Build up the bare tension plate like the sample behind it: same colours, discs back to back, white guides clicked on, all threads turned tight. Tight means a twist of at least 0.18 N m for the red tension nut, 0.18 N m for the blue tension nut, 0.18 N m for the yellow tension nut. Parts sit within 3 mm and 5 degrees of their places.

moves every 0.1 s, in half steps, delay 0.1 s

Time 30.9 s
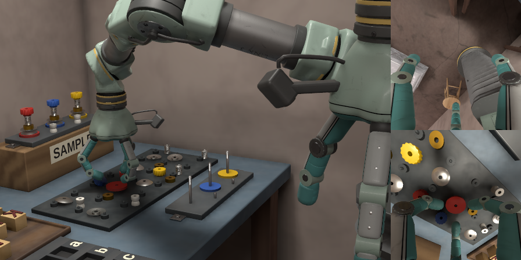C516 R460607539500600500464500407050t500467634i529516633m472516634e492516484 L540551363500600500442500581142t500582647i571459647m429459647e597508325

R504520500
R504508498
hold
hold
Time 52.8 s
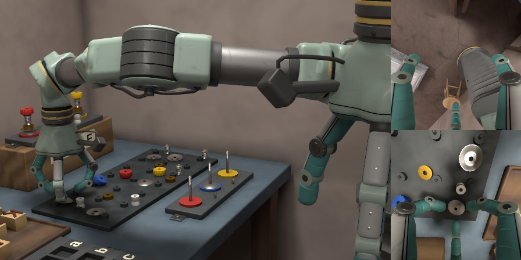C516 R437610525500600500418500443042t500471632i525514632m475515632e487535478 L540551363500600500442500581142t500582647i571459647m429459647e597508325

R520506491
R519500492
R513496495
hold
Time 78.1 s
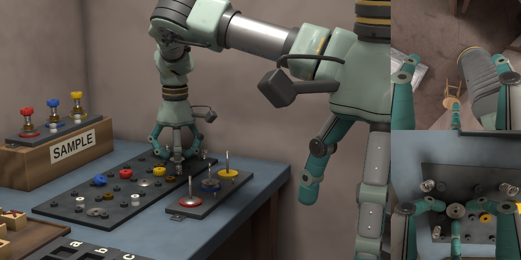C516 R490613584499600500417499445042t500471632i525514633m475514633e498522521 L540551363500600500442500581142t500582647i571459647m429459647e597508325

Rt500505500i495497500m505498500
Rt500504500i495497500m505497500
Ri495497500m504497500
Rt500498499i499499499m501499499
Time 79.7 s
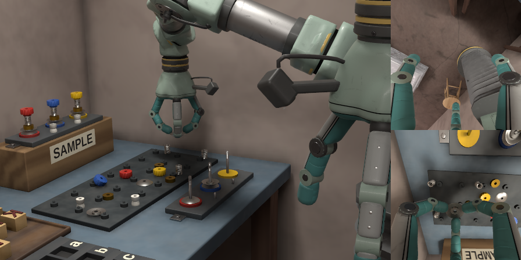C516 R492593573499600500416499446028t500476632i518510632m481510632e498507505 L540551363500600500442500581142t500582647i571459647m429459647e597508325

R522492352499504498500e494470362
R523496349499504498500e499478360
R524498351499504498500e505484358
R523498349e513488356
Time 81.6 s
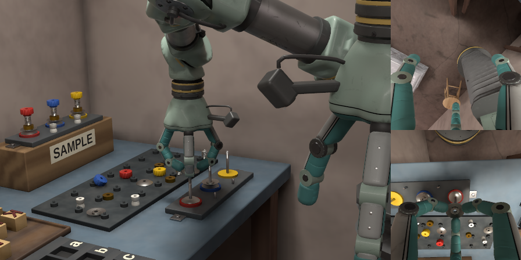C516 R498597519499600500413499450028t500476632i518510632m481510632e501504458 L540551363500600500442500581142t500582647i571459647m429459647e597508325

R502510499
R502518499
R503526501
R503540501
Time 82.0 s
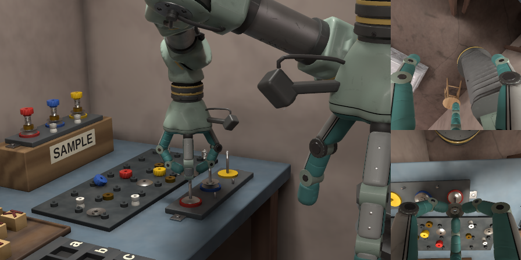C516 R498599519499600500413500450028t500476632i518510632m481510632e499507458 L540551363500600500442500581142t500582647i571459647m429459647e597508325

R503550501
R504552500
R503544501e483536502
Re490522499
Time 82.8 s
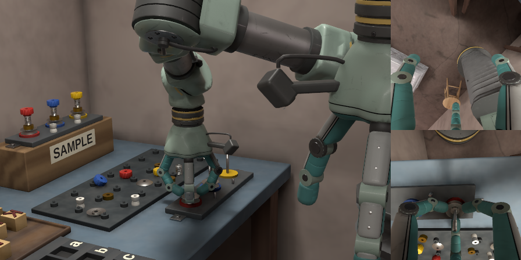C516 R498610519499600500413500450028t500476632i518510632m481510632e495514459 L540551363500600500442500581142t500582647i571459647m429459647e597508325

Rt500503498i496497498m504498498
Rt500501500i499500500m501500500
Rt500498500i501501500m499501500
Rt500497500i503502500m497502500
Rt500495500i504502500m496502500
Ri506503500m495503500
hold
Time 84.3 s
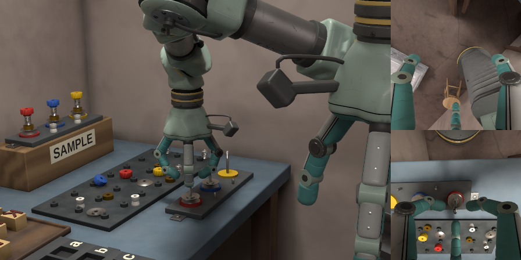C516 R498599519499600500414499449042t500471632i525514633m475514632e499506459 L540551363500600500442500581142t500582647i571459647m429459647e597508325

R461476626500486500500
R457500635500484500500
R458516632500484500500
R467530607500486500500
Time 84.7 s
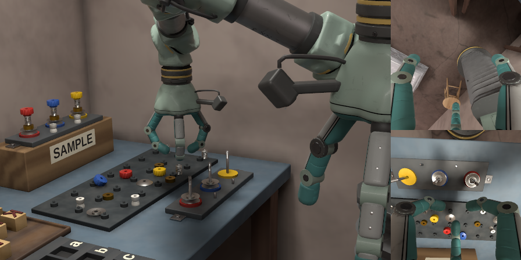C516 R492593536500600500418500443042t500471632i525514633m475514632e498502475 L540551363500600500442500581142t500582647i571459647m429459647e597508325

R482544567503490501500
R492544532
R499532510501496502500
R501518502
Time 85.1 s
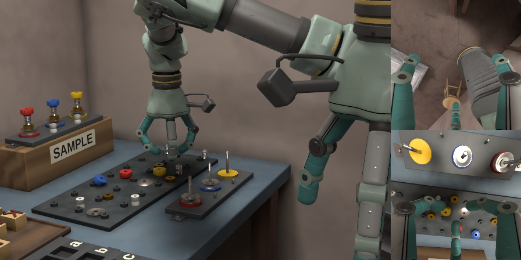C516 R488600550500600500422500438042t500471632i525514633m475514632e494509488 L540551363500600500442500581142t500582647i571459647m429459647e597508325

hold
hold
hold
hold
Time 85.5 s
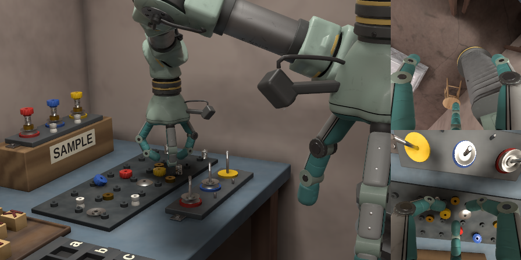C516 R487602550500600500422500437042t500471632i525514633m475514632e494510489 L540551363500600500442500581142t500582647i571459647m429459647e597508325

hold
R504506500t500506500i496498500m504498500
R506518499e496510502
R506538499i496498500m504498500e492522507
R504552498t500501499i498499499m502499499e489532508
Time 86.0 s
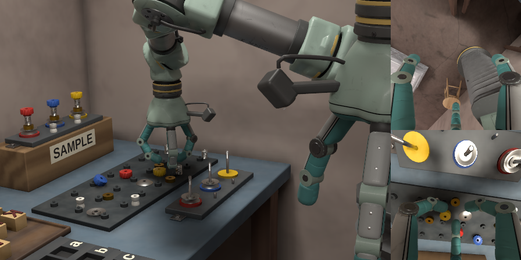C516 R488604550500600500422500437034t500476632i522513633m478513632e494511489 L540551363500600500442500581142t500582647i571459647m429459647e597508325

R504550498t500501500i499499500m502499500e488534507
R502540499t500500499i497498499m503498499e488530504
R503524501t500500501i500500501m501500501e492520502
Rt500501500i497498499m503498499e496512500
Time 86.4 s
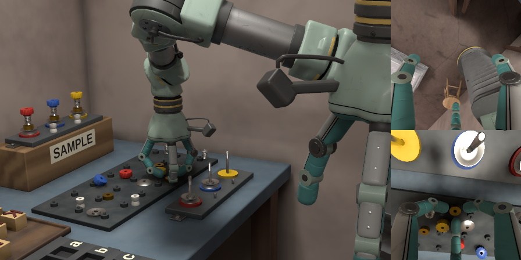C516 R488612550500600500422500437030t500477632i520511632m480511632e492515491 L540551363500600500442500581142t500582647i571459647m429459647e597508325

Rt500500501i501501501m499500501
hold
hold
Rt500504500i496498500m504498500
Rt500505500
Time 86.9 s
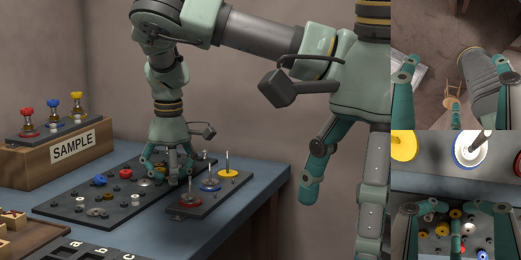C516 R488613550500600500422500437030t500477633i520512633m480511633e492516492 L540551363500600500442500581142t500582647i571459647m429459647e597508325

Rt500505500i495497500m505498500
Rt500504500i496497500m505498500
Rt500503500i496497500m504497500
Rt500499500i499500500m501499500
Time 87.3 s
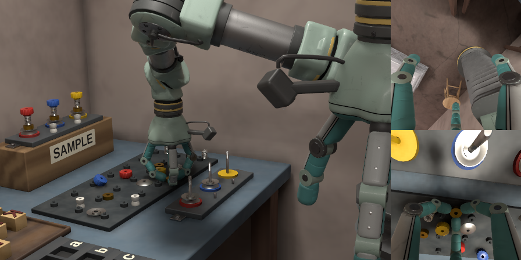C516 R488613550500600500422500437019t500483633i515509633m485509633e492516492 L540551363500600500442500581142t500582647i571459647m429459647e597508325

Rt500501498i496498497m504498497
Rt500504496i493496494m507496494
R502496499t500507496i491495493m509495493
R502484499t500506497
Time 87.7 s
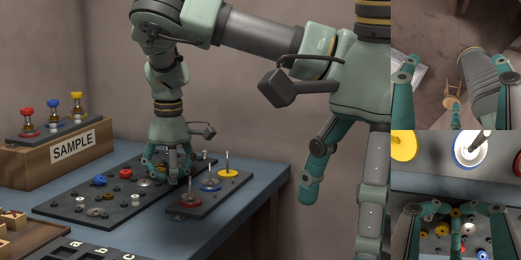C516 R488613550500600500422500437017t500482632i514508632m486508632e492516492 L540551363500600500442500581142t500582647i571459647m429459647e597508325

R504470498i492496495m508496495
R504444498500504500500
R509420495500506500500
R525398487500510500500
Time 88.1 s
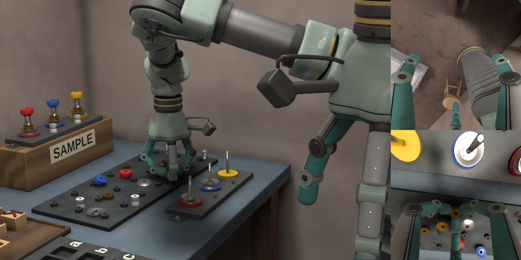C516 R488610550500600500422500437016t500483632i514508632m486508632e492514491 L540551363500600500442500581142t500582647i571459647m429459647e597508325

R545392474500514500500e533426455
R575414457500516500500
R597448443500518500500
R600484441500516500500
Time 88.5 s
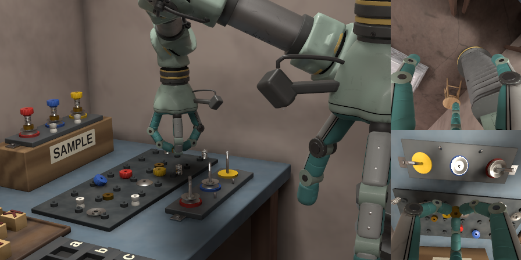C516 R495593546499600500417500444016t500483632i514508632m486508632e498501483 L540551363500600500442500581142t500582647i571459647m429459647e597508325

R589506450500514500500
R559520466
R533526482
R514522492
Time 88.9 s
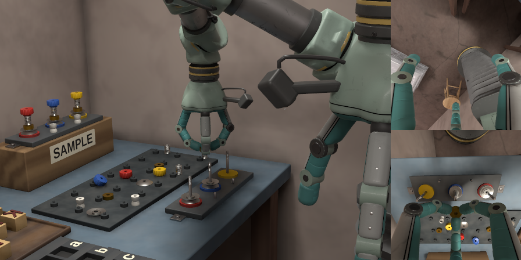C516 R507594538499600500414499449016t500483632i514508632m486508632e499499479 L540551363500600500442500581142t500582647i571459647m429459647e597508325

R506516499
hold
hold
hold
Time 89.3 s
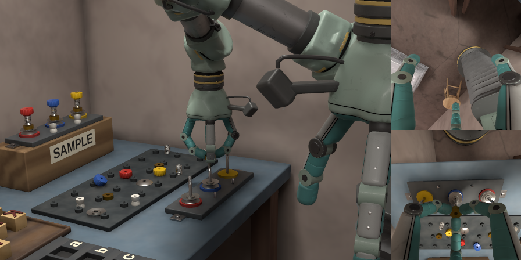C516 R509597538500600500413500450016t500483632i514508632m486508632e498501480 L540551363500600500442500581142t500582647i571459647m429459647e597508325

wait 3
R503500501
R503504501
R503510501
R502514499
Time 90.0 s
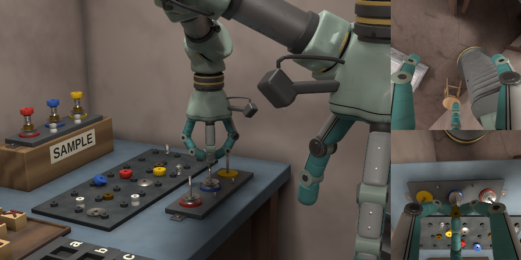C516 R509598538499600500413500450016t500483632i514508632m486508632e498501480 L540551363500600500442500581142t500582647i571459647m429459647e597508325

R502520499e493512504
R502532499e489520508
R503542501e485528510
R504546500e483534511
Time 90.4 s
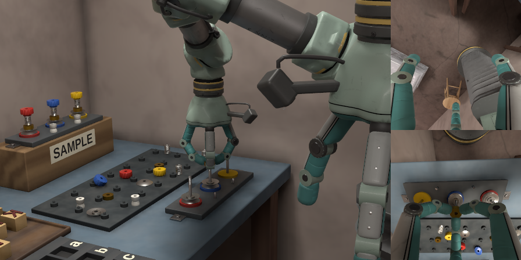C516 R508601538500600500413500450016t500483632i514508632m486508632e497503481 L540551363500600500442500581142t500582647i571459647m429459647e597508325

R504540500e484532509
R504526500e488522504
Re495510498
hold
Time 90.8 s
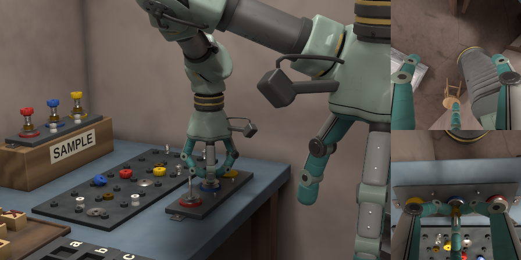C516 R509608538500600500413500450016t500483632i514508632m486508632e495508483 L540551363500600500442500581142t500582647i571459647m429459647e597508325

hold
hold
hold
Rt500502499i496498498m504497498
Rt500499500i499500500m501500500
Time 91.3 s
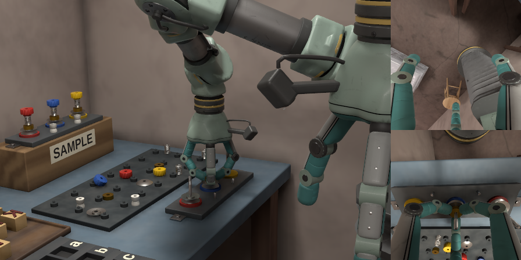C516 R509609538500600500413500450016t500483632i514508632m486508632e495508484 L540551363500600500442500581142t500582647i571459647m429459647e597508325

Rt500498500i501501500m499501500
Rt500497500i502501500m498501500
Rt500497499i503502499m497502499
Rt500493500i507504500m492504500
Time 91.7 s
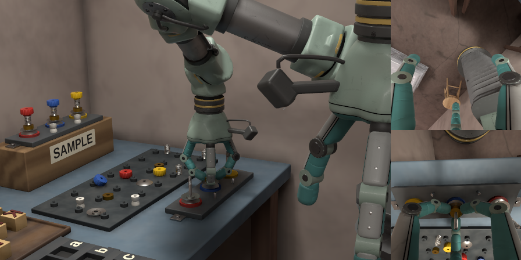C516 R509609538500600500413500450022t500480632i516509632m484509632e495508484 L540551363500600500442500581142t500582647i571459647m429459647e597508325

R502498499t500488502i512507501m488507501
Rt500489502i510506502
Ri507504501
Ri503502501
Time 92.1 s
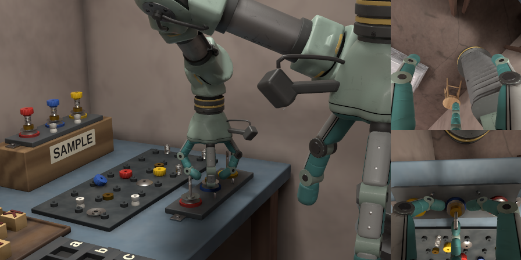C516 R509609538500600500413500450047t500468633i527516633m473516633e495508484 L540551363500600500442500581142t500582647i571459647m429459647e597508325

R503490501
R503476501
R502452499500502500500
R502422499500506500500
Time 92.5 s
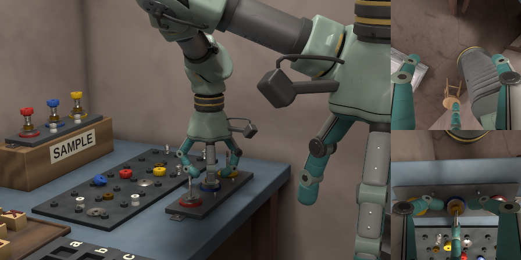C516 R509607538500600500413500450050t500467633i528516634m472516633e495508483 L540551363500600500442500581142t500582647i571459647m429459647e597508325

R486412503500516500500
R457420514500528500500
R426444524500538500500
R402470530500544500500e480538488
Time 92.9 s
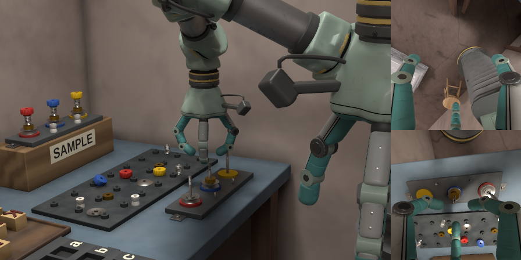C516 R505595539499600500409500458050t500467633i528516634m472516633e498502479 L540551363500600500442500581142t500582647i571459647m429459647e597508325

R388490533500546500500e472556499
R384500533500546500500e469566510
R387510534500546500500e468574517
R396522531500546500500e469578523
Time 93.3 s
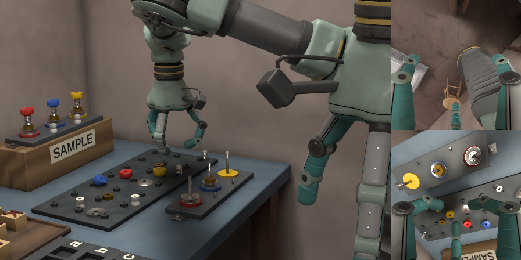C516 R487593544500600500402500482050t500467633i528516634m472516633e494509478 L540551363500600500442500581142t500582647i571459647m429459647e597508325

R419536523501540502500
R451544515501530502500
R479540507499518503500
R495528503
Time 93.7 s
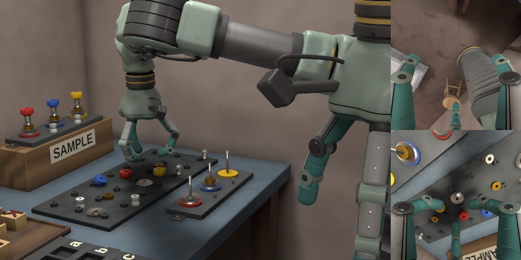C516 R474600548501600500400501504050t500467633i528516634m472516633e489523482 L540551363500600500442500581142t500582647i571459647m429459647e597508325

R500514500
hold
hold
hold
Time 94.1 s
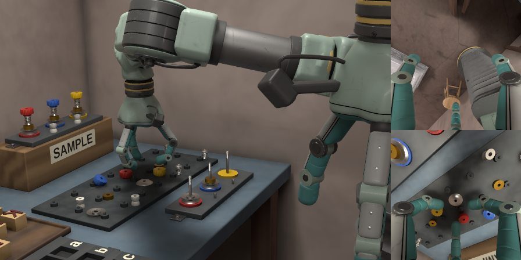C516 R474602548500600500400500505050t500467633i528516634m472516633e489524483 L540551363500600500442500581142t500582647i571459647m429459647e597508325

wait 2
R505508502
R507520505
R506540506
R505554504
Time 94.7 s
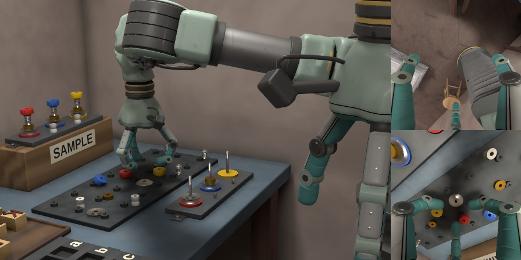C516 R474604549500600500400500505050t500467633i528516634m472516633e488526483 L540551363500600500442500581142t500582647i571459647m429459647e597508325

R504554503
R503544501
R503526501
hold
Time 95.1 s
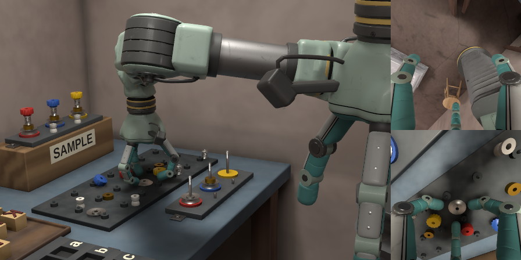C516 R474613549500600500400500505050t500467633i528516634m472516633e487532484 L540551363500600500442500581142t500582647i571459647m429459647e597508325

Rm499500501
hold
Rt500500501
Ri501500501m499500501
Rt500504500i496498500m504498500
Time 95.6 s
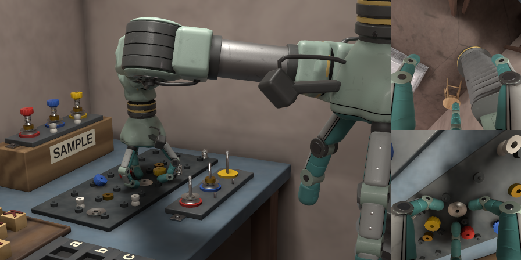C516 R474613549500600500400500505049t500467633i528516633m472516633e487532484 L540551363500600500442500581142t500582647i571459647m429459647e597508325

Rt500505500i496497500m504497500
Rt500504499
Ri495497500m505497500
Rt500504500
Rt500507500i495498500m505498500
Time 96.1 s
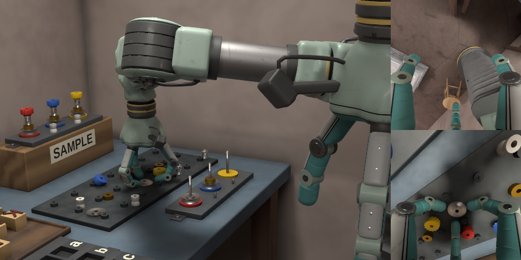C516 R474613549500600500400499505042t500472633i526514633m474514633e487533484 L540551363500600500442500581142t500582647i571459647m429459647e597508325

Rt500505500i495498500m505498500
Rt500503500i495498500m505498500
Rt500502500i496498500m504497500
Rt500502500i496497500m504497500
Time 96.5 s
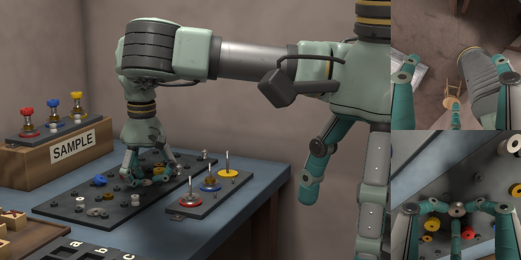C516 R474613549500600500400500505032t500477632i521513632m479512632e487533484 L540551363500600500442500581142t500582647i571459647m429459647e597508325

Rt500503500i496497500m504497500
Rt500499499i498499499m502499499
Rt500502498i495497497m505497497
Rt500503497i494496496m506496496
Ri494497497m506497497
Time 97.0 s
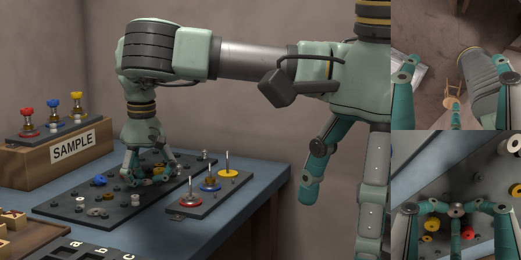C516 R474614549500600500400500505029t500477632i520511632m481511632e487533484 L540551363500600500442500581142t500582647i571459647m429459647e597508325

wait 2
R504490500
R504474500
R504446500500494500500e508460493
R506418499500488500500e512438493
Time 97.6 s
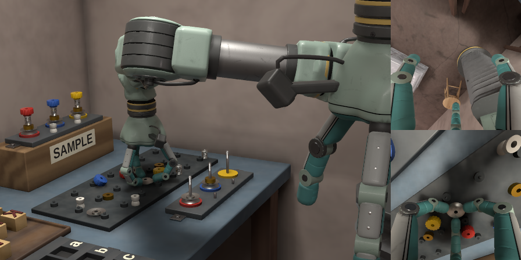C516 R474611549500600500400500505029t500477632i520511632m481511632e488530484 L540551363500600500442500581142t500582647i571459647m429459647e597508325

R523396501500478500500e520416496
R544388506500470500500e527404499
R579410512500464500500e531404506
R608440519500460500500e532414517
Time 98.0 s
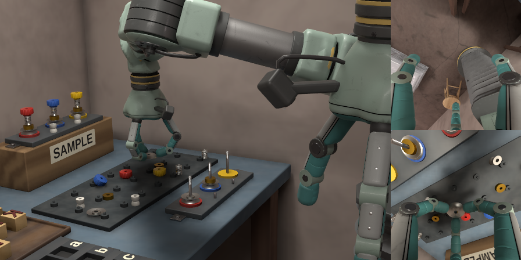C516 R478597550500600500400500493029t500477632i520511632m481511632e490520484 L540551363500600500442500581142t500582647i571459647m429459647e597508325

R630470521500458500500e532424526
R639486522500458500500e533434539
R641494522500460500500e535438547
R638498521502460499500e537444555
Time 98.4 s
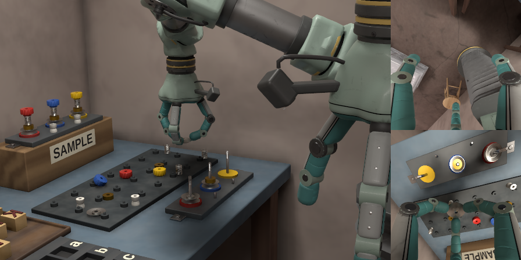C516 R497592553499600500404499471029t500477632i520511632m481511632e496506488 L540551363500600500442500581142t500582647i571459647m429459647e597508325

R622508516501464497500
R600516512501470497500
R566524508499480498500
R534526504
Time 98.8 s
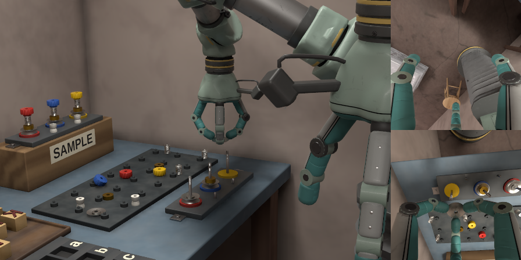C516 R517594556499600500412500452029t500477632i520511632m481511632e502498499 L540551363500600500442500581142t500582647i571459647m429459647e597508325

R515522503
hold
R504506500
hold
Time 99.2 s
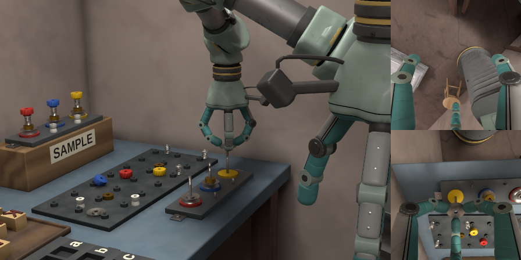C516 R519597556500600500413500450029t500477632i520511632m481511632e502499501 L540551363500600500442500581142t500582647i571459647m429459647e597508325

hold
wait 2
R500498500
R500500500
R501504502
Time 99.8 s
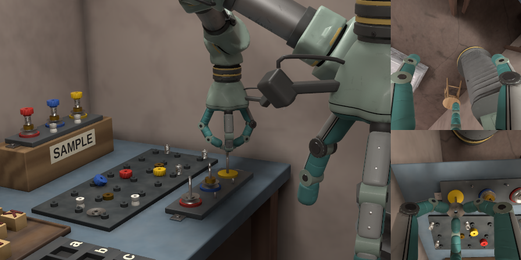C516 R518597556500600500413500450029t500477632i520511632m481511632e501499502 L540551363500600500442500581142t500582647i571459647m429459647e597508325

R503510501
R503518501t500503499
R502526499
R502542499
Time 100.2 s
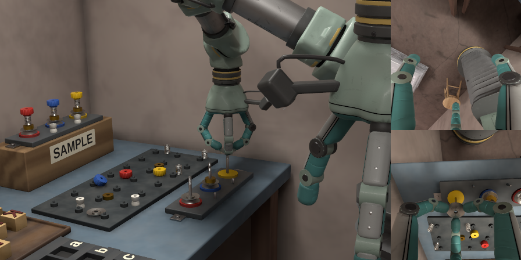C516 R518600557500600500413500450029t500477632i520511632m481511632e501501503 L540551363500600500442500581142t500582647i571459647m429459647e597508325

R504556498e489530522
R503558501
R503550501
R503532501
